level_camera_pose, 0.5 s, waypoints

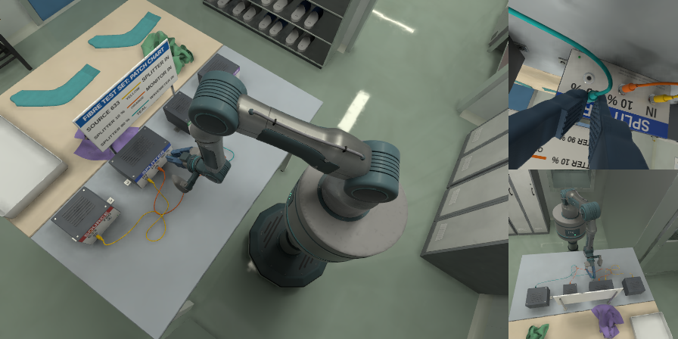R -249 995 450, -76 52 38, -45 0 -89, 9. Base. Camera 1082, 7 92 38, 100 -8 0
R438749363424552538455500411009 B500500500

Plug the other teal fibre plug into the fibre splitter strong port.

R438750363424552538455500411000
